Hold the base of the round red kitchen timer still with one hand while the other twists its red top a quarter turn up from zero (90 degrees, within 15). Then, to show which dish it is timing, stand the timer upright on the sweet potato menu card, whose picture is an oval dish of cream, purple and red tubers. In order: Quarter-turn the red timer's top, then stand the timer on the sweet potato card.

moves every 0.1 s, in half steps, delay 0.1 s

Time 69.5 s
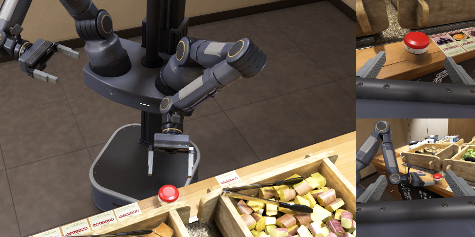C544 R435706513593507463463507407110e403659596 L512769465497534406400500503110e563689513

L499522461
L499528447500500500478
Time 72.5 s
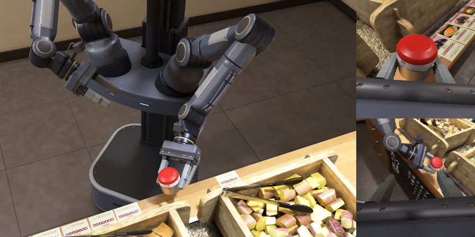C544 R471718493585546474484476404077e414659582 L512762452470541414414527543061e569676526

R570522463490490528500 L508492527502530479500
R570526463489490530500 L508494527502528481500
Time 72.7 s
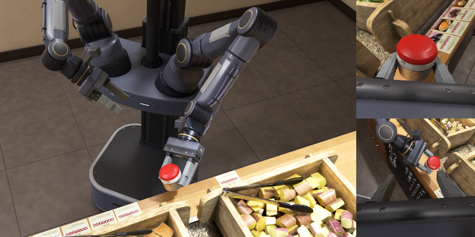C544 R479720489580554475490471405077e419660577 L513761454464544418422533552061e571674531

R568530464487492529500 L508494527502528481500
R564534466488492528500 L508494527502528481500
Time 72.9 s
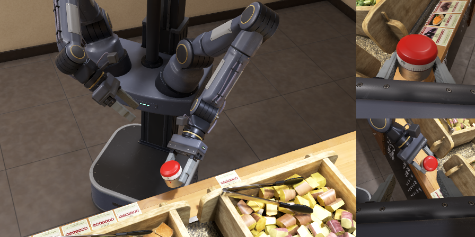C544 R487724485575562476497466406077e426661572 L514761457459548422430538560061e572672535

R562540468490490528500 L507494529502530481500
R556546470490492528500 L508496527502528481500
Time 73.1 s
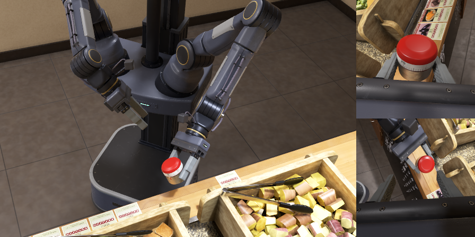C544 R494728481569569476505463407077e433663568 L515761460454552428441543568061e575670539

R553550473489492526500e573526470 L508496527500526480500
R544552478491492522500 L508496527501526483500
